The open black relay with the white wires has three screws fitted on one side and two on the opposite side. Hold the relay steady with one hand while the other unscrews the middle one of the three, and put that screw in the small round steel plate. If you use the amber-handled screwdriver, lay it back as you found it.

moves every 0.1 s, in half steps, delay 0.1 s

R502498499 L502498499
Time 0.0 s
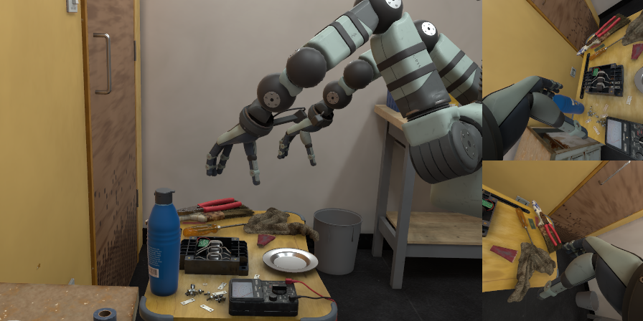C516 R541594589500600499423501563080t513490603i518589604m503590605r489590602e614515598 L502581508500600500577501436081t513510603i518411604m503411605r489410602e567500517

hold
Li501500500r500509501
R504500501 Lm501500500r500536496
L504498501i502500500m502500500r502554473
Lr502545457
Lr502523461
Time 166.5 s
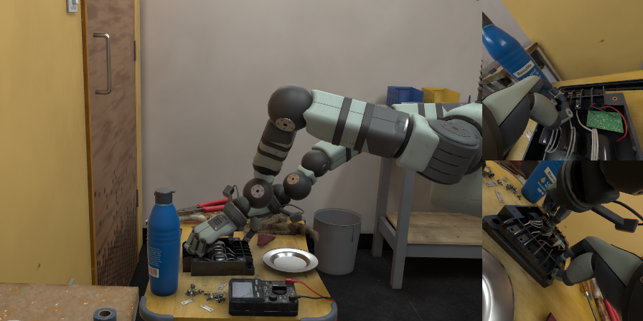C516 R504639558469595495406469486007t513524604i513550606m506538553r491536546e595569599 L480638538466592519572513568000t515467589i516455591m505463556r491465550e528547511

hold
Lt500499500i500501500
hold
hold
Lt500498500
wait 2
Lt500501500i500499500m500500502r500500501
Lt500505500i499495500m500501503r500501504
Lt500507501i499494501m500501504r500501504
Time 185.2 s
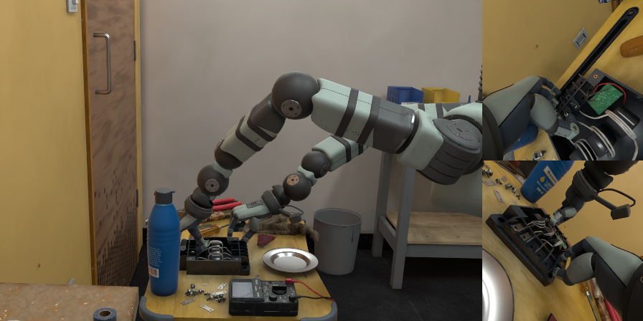C516 R503640558469595495406468487005t513527603i513552606m506538553r491536546e595569598 L474640541519598505598481496029t512490591i513432591m506464562r491466556e529540504

L491502490
L490500501
L495500512
L500498515
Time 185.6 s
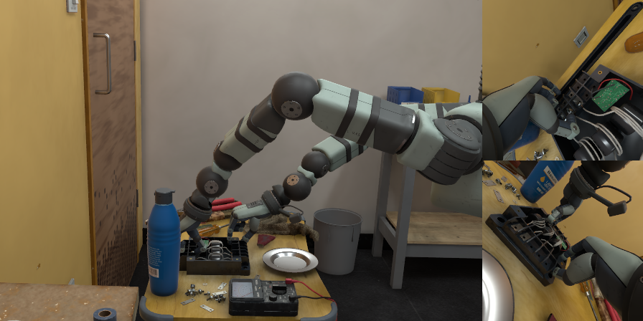C516 R503640558469595495406468487005t513527603i513552606m506538553r491536546e595569598 L473640540519598505598481496030t513490591i513432591m506464562r491466556e529540503

L509498510
L515496500
L510498491
L500500484
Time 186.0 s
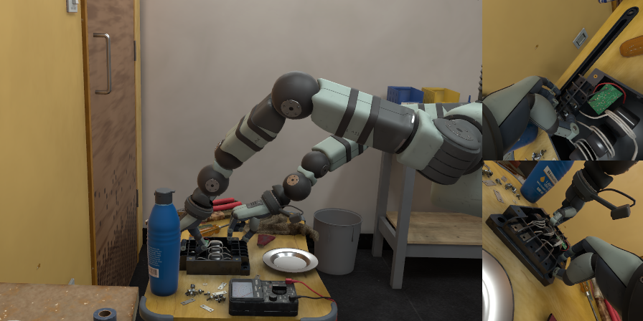C516 R503640558469595495406468487005t513527603i513552606m506538553r491536546e595569598 L474640541519598505598481496029t512490591i513432591m506464562r491466556e529540504

L491502490
L490500501
L493500512
L500500515
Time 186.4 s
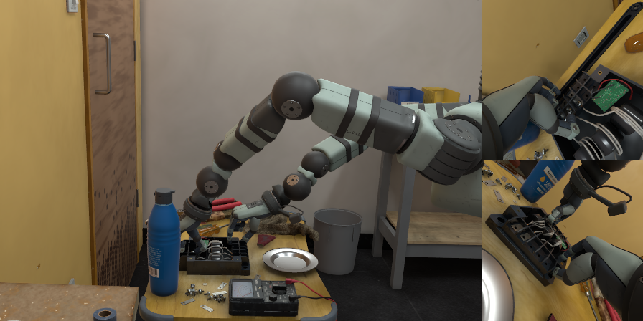C516 R503640558469595495406468487005t513527603i513552606m506538553r491536546e595569598 L473640540519598505598481496030t513490591i513432591m506464562r491466556e529540503

L509498510
L515498500
L510498491
L500500484
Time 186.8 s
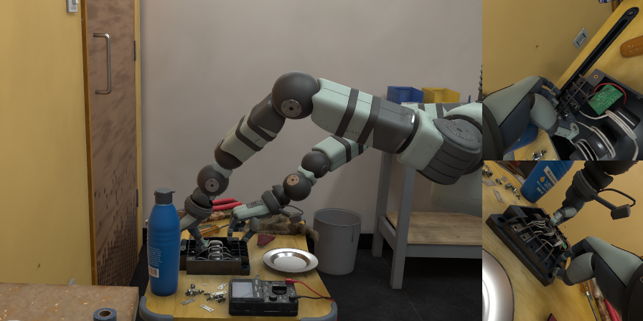C516 R503640558469595495406468487005t513527603i513552606m506538553r491536546e595569598 L474640541519598505598481496029t512490591i513432591m506464562r491466556e529540504

L493500490
L490500501
L493500512
L500500515
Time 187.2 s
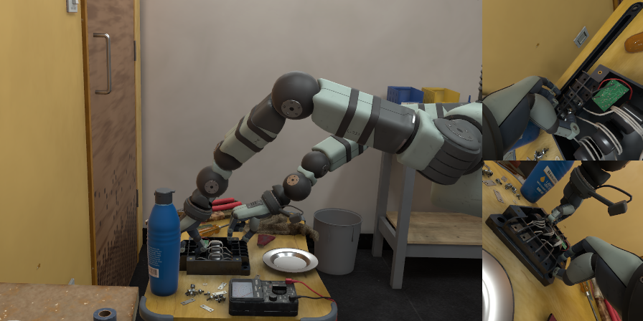C516 R503640558469595495406468487005t513527603i513552606m506538553r491536546e595569598 L473640540519598505598481496030t513490591i513432591m506464562r491466556e529540503

L509498510
L515496500
L512492490
R506514498 L505492482
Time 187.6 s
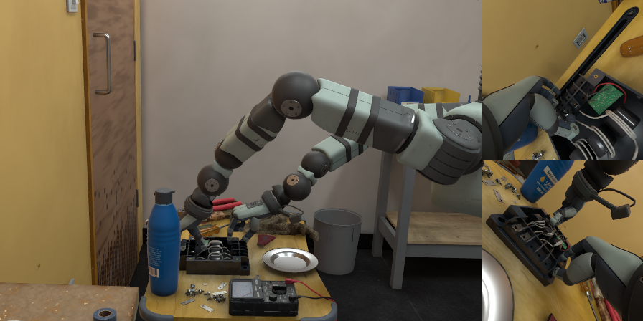C516 R503640558469595495406468487005t513527603i513552606m506538553r491536546e595569598 L474640541519598505598481496029t513490591i513432591m506464562r491466556e529540504

hold
L500498494
hold
hold
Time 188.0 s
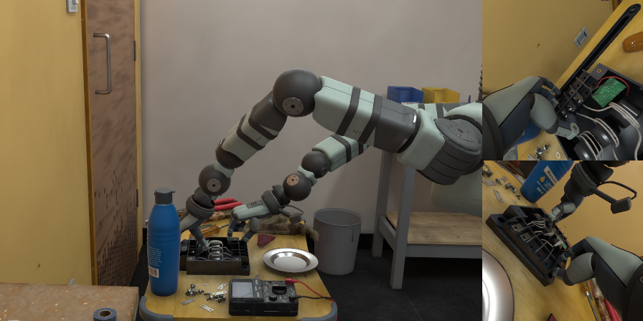C516 R503640558469595495406468487005t512527603i513552606m506538553r491536546e595569598 L475639539519598505598481496029t513490591i513432591m506464562r491466556e530539502

Rt502528488i508463476 L496504501
L492508500
L493506504
L494502508
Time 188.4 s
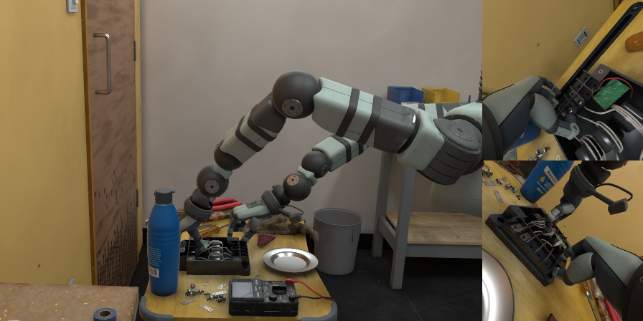C516 R503640558469595495406468487005t513527603i513552606m506538553r491536546e595569598 L474640539519598505598481496030t513490591i513432591m506464562r491466556e529539503

L496500514
L500500516
L509498510
L515498500
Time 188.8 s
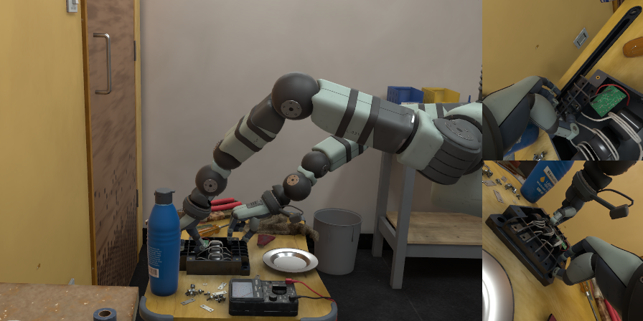C516 R503640558469595495406468487005t513527603i513552606m506538553r491536546e595569598 L473640541519598505598481496030t512490591i513432591m506464562r491466556e529540505

L507498490t501500500
L497500480
L490502488
L492500502
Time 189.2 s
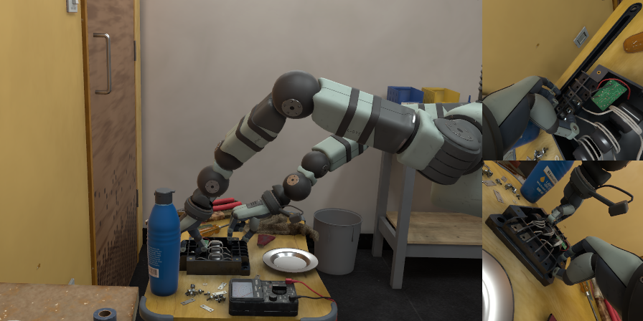C516 R503640558469595495406468487005t513527603i513552606m506538553r491536546e595569598 L474640539519598505598481496030t513490591i513432591m506464562r491466556e529540503

L496500514
L500500516
L510498512
L515496502
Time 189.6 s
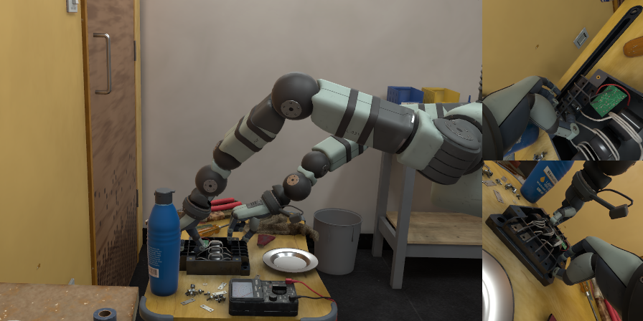C516 R503640558469595495406468487005t513527603i513552606m506538553r491536546e595569598 L473640541519598505598481496030t512490591i513432591m506464562r491466556e529540505

L509498489
L497502480
L490502488
L492500502
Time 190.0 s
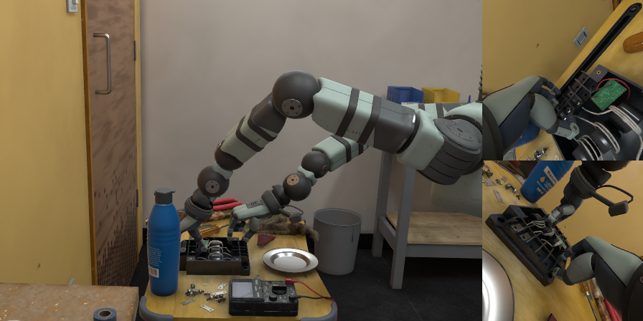C516 R503640558469595495406468487005t513527603i513552606m506538553r491536546e595569598 L474640539519598505598481496030t513490591i513432591m506464562r491466556e529540503

L496498514
L500500516
L509498510e499506502
L515496502
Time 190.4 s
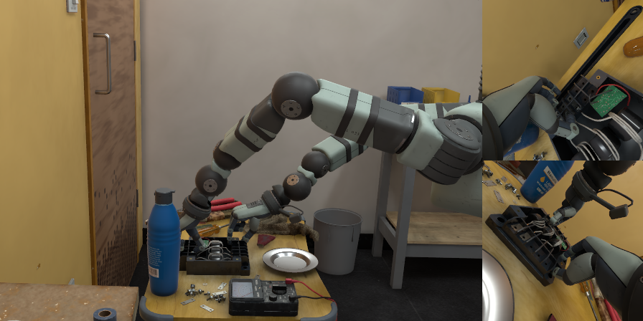C516 R503640558469595495406468487005t513527603i513552606m506538553r491536546e595569598 L473640541519598505598481496029t512490591i513432591m506464562r491466556e529540505

L509498489
L497500482
L490502488
L492502502
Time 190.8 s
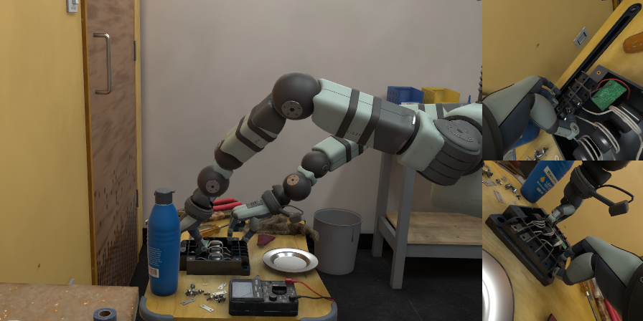C516 R503639558469595495406468487005t513527603i513552606m506538553r491536546e595570598 L474640539519598505598481496030t513490591i513432591m506464562r491466556e529540503

L495500512
L500500516
L510498512
L515496502
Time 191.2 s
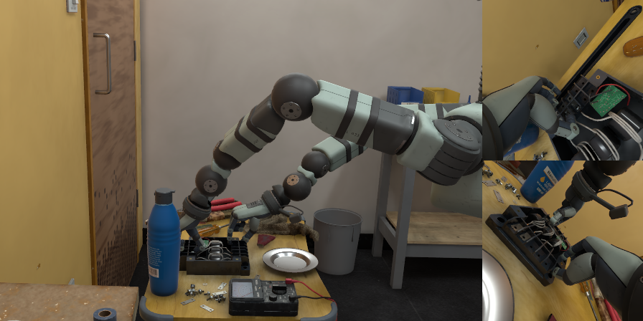C516 R503640558469595495406468487005t513527603i513552606m506538553r491536546e595570598 L473640541519598505598481496030t512490591i513432591m506464562r491466556e529541504

L507498490
L497500480
L490502488
L492500500
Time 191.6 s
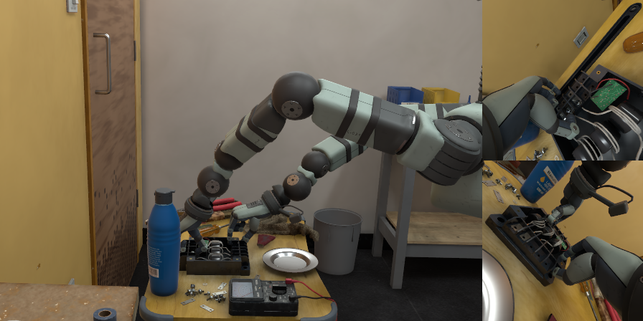C516 R503639558469595495406468487005t513527603i513552606m506538553r491536546e595570598 L474640539519598505598481496030t513490591i513432591m506464562r491466556e529540503

L495500512
L500498516
L510498512
L517496501
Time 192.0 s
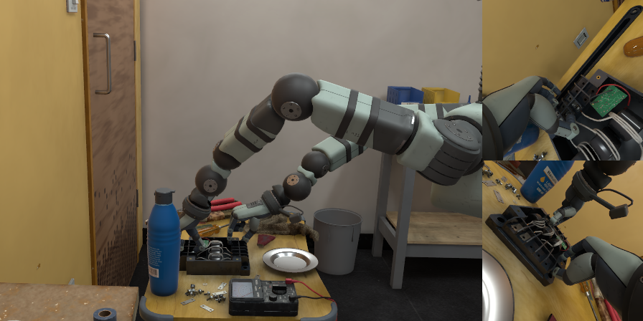C516 R503640558469595495406468487005t513527603i513552606m506538553r491536546e595570598 L473640541519598504598481496029t512490591i513432591m506464562r491466556e529541504

L512494490
L503492482
L500494485
hold
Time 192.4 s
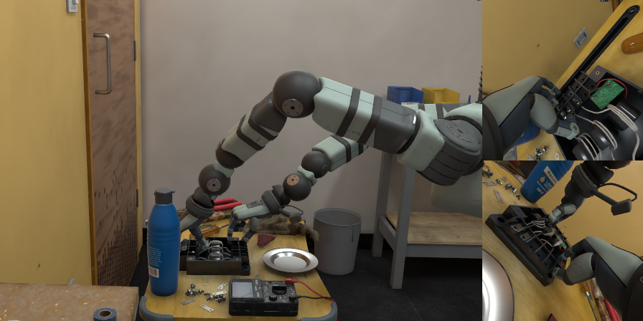C516 R503639558469595495406468487005t513527603i513552606m506538553r491536546e595569598 L475639539519598505598481496029t513490591i513432591m506464562r491466556e529539502

hold
hold
L499504502
L495508505
L493506506
